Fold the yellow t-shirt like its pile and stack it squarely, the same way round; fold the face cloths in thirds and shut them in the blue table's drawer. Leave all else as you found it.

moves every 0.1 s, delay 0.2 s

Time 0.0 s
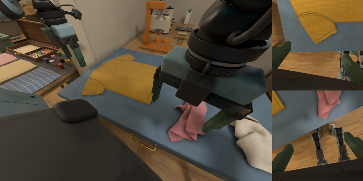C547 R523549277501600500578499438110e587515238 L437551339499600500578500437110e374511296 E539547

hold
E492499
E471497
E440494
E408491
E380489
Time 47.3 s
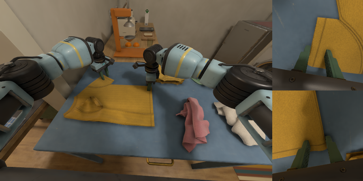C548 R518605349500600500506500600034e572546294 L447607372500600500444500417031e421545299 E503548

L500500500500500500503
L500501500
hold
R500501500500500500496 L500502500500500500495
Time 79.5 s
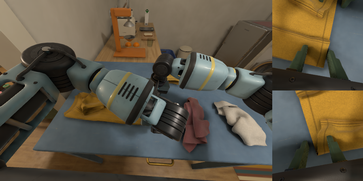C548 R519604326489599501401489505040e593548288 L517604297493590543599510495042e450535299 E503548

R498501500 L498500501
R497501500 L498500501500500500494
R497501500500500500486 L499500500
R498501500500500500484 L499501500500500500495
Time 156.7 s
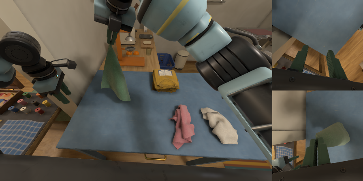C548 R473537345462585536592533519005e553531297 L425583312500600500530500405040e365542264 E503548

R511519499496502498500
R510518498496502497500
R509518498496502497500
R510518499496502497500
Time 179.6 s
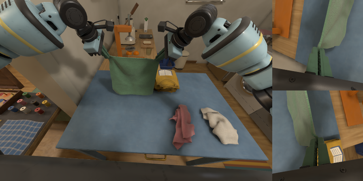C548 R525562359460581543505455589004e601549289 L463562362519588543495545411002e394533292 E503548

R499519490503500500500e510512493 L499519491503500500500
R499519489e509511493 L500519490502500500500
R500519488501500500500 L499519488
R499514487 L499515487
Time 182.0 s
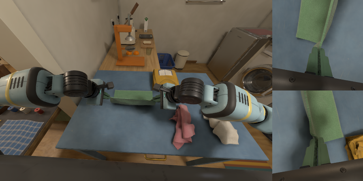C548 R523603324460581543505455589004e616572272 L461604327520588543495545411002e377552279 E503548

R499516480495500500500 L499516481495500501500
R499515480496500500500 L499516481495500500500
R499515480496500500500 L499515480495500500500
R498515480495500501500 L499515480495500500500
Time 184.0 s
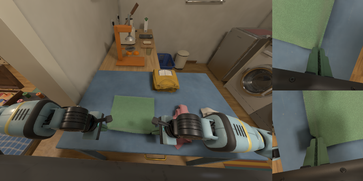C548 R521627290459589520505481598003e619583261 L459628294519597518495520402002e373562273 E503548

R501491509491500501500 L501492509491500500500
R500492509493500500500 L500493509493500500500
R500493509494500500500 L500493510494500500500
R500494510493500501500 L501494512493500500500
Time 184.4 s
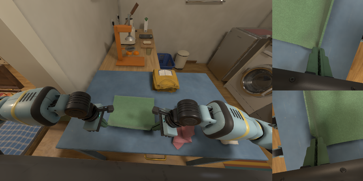C548 R521622294458590506505496600003e618579265 L460623297518598503495504400002e375559276 E503548

R501496512493500501500 L502495513493500500500
R501496512493501500500 L501496514493500501500
R501497512493501500500 L501496514493500501500
R501498513493500500500 L501497515493500500500e509496510
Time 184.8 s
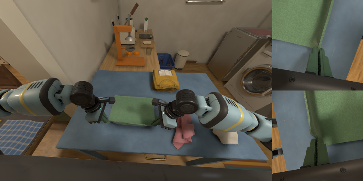C548 R521620298457590498505505600003e616578269 L460621302517598495495496400002e378557279 E503548

R500499514493500501500e493496509 L501499515494500500500
R501500514494500501500 L500500515494500500500
R501501514494500500500 L501500516493500500500
R501503513493500500500 L501503515493500501500
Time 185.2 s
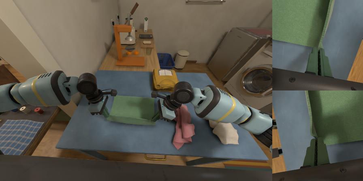C548 R522619304457589488506516598003e613576272 L460620309517597483495484401002e382556283 E503548

R501504513493500501500 L501504514494500501500
R501504512493500501500 L501504514494500500500
R501505512493500500500 L500504514493500500500
R501506511494500500500 L501506512493500501500
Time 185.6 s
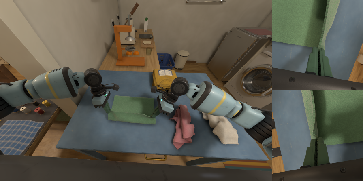C548 R522620310456587478505527596003e609576275 L461621316516595473495474404002e387557287 E503548

R501507509494500500500 L501507511493500501500
R501508508493500500500 L500507510494500500500
R500508508493500500500 L500507509494500500500
R500508505493500500500 L500508507493500501500
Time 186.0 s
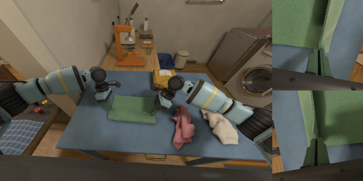C548 R522623315456584469505536593003e604577278 L461624321515592463495464407002e394559291 E503548

R500509503493500501500 L501509505493500501500
R501510503493500501500 L501510504494500500500
R500509503494501500500 L500509503494500500500
R500505502 L499505502
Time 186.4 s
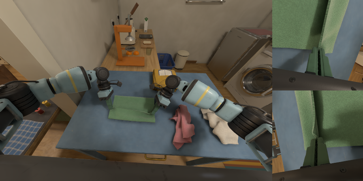C548 R522626317456581461504545589003e599579280 L461627324515588455495455411002e400562294 E503548

R500502501499500500500
R500500500
L500500500499500500500
hold
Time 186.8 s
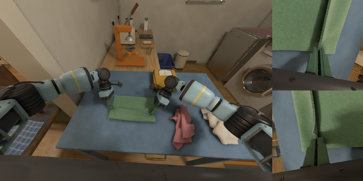C548 R522629318455578457505550587003e597580281 L461630324515586450495451413002e403564295 E503548

hold
R500491503504500500500 L500491500505500500500
R500482506509500499500 L500482501510500500500e483485496
R500478507511500499500 L499478502511500499500e482482495
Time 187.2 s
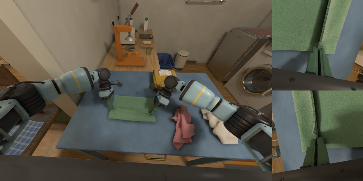C548 R522628318455579458505549587003e597580281 L461629324515586450495451413002e404564295 E503548

R500480507511500499500 L499479502511500499500
R500479509512500500500 L499479503511500499500
R500479508511500500500 L499479503511500499500
R500477509510500499500 L500477506510500500500
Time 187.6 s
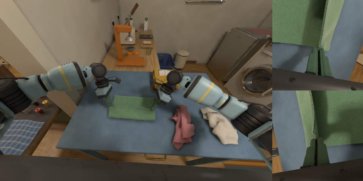C548 R522619321456585472505534594003e601576281 L461620326516593466495467406002e396558293 E503548

R501476511509500499500e505484504 L501475509509500500500
R501475512509500499500 L501475511508500500500
R501475511509500500500 L501475511508500499500
R501474511509500500500 L500475511509500499500
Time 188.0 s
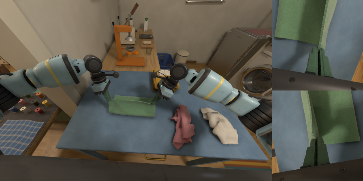C548 R523609326457589485506519598003e604570282 L461610329516597480495481402002e392552291 E503548

R501474512508500499500 L500475511509500500500
R500475512508500499500 L501474511509500500500e497485499
R500475512509500500500 L501475511508500499500e498485499
R501476512508500500500 L501476512508500499500
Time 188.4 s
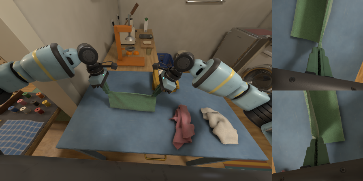C548 R523597331458590497506506600003e605565283 L461598334517598493495494400002e390547291 E503548

R501477513507500499500 L501477513507500500500
R501479513507500499500 L500479513507500500500
R501477514507500500500 L501477514507500500500
R501477514507500500500 L501477513507500499500
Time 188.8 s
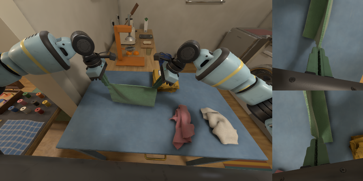C548 R523587336458591507506495600003e605560285 L462588339517598504495505400002e390542291 E503548

R501478513507500499500 L501477513507500499500
R500477513507500499500 L500477513507500500500
R500477514507500500500 L501478513507500500500
R501477514507500500500 L501478513507500500500e502488500
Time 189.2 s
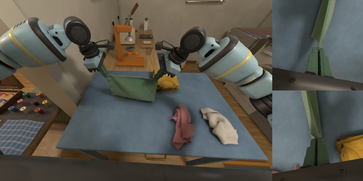C548 R524577342459590517505484599003e604555287 L462578345518597515495516401002e391538291 E503548

R501478514507500500500e498486503 L501477514507500500500e502487500
R501478514507500499500 L501477514507500499500
R501479515507500499500 L501478515507500499500
R501479516506500500500 L500479515506500500500
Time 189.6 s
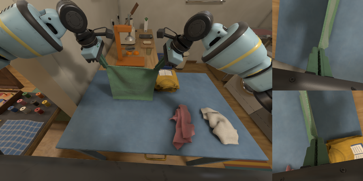C548 R524567348459588526505474596003e602549288 L462568351519595525495526404002e392533291 E503548

R501479516506500500500 L501479515506500500500
R501479515506500500500 L501479516506500500500
R501478515506500500500 L501479515506500500500
R502479516506500499500 L501478515506500499500
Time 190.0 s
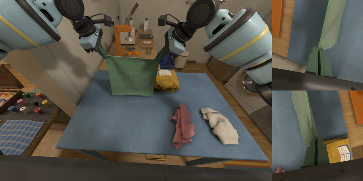C548 R524557355459585533505465594003e600544289 L463558358519592533495535406002e394529292 E503548

R501480514506501499500 L500480514506500499500
R500488508 L500488509
hold
hold
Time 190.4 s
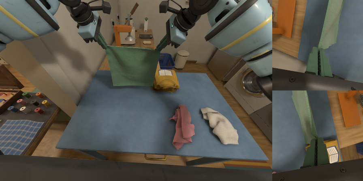C548 R524549361460582540505458591003e597539291 L463550364520589540495542409002e397526293 E503548

hold
R500500500
hold
hold
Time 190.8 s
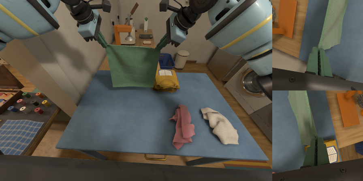C548 R525548361460582541505458590003e596539291 L463549365520589541495542409002e398526293 E503548

hold
hold
hold
hold
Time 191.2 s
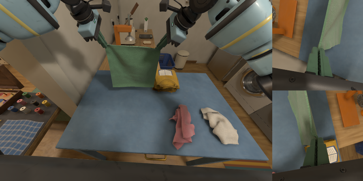C548 R525548361460582541505458591003e596539291 L463549365520589540495542409002e398526293 E503548

hold
hold
hold
hold
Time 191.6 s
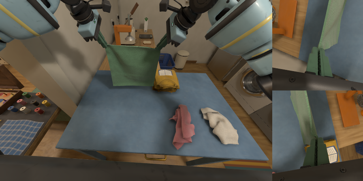C548 R525548361460582541505458591003e596539291 L463549365520589540495542409002e398526293 E503548

hold
hold
hold
hold
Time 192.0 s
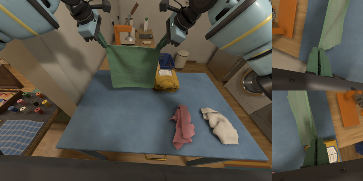C548 R525548361460582541505458591003e596539291 L463549365520589540495542409002e398526293 E503548

hold
hold
hold
hold
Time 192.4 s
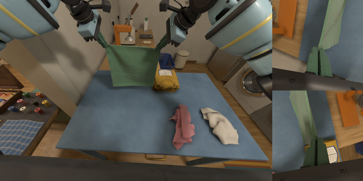C548 R525548361460582541505458591003e596539291 L463549365520589540495542409002e398526293 E503548

hold
hold
hold
hold
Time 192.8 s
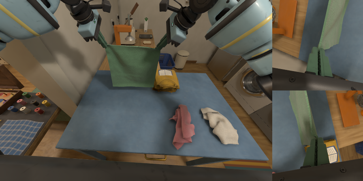C548 R525548361460582541505458591003e596539291 L463549365520589540495542409002e398526293 E503548

hold
hold
hold
hold
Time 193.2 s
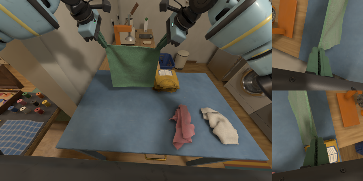C548 R525548361460582541505458591003e596539291 L463549365520589540495542409002e398526293 E503548

hold
hold
hold
hold
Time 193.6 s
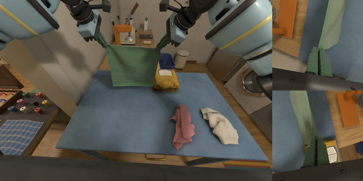C548 R525548361460582541505458591003e596539291 L463549365520589540495542409002e398526293 E503548

hold
hold
hold
hold
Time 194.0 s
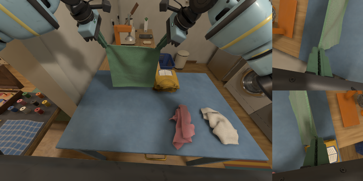C548 R525548361460582541505458591003e596539291 L463549365520589540495542409002e398526293 E503548

hold
hold
hold
hold
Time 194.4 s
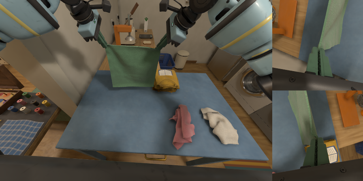C548 R525548361460582541505458591003e596539291 L463549365520589540495542409002e398526293 E503548

hold
hold
hold
hold
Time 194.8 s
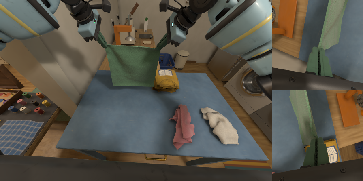C548 R525548361460582541505458591003e596539291 L463549365520589540495542409002e398526293 E503548

R500510500502499500500 L500510499502500500500
R500519499503499500500 L500519499503500500500e491508497
R500523498503500500500 L500523499503500500500e490508496
R500522497504500500500 L500522498503500500500
R500519493503500500500 L499520493503500500500
